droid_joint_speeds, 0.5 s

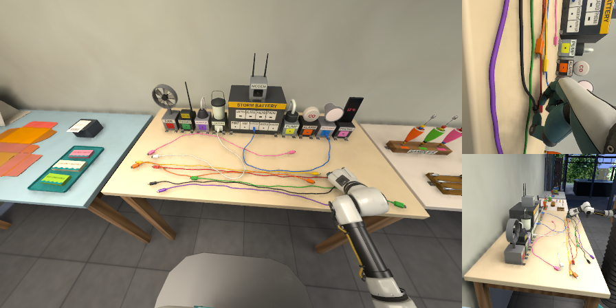R joints -4 34 111 8 -50 -30, 485 -436 9, 39 -62 -68, 85 53 0, 9, tips 18 30 107, 18 64 108, 7 44 74, -10 40 66, -21 39 60. Torso joints 333. Base. Camera 94 2 582, 67 6 -74, 8 -100 -1

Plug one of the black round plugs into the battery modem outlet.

[0.00, -0.02, -0.02, -0.01, 0.02, -0.01, 0.98, -0.001, 0.010, -0.001, 0.002, -0.010, 0.000, 0.000, 0.000, 0.000, 0.000, 0.000, 0.000, 0.000, 0.000, 0.000, 0.000, 0.000, 0.000, 0.000]
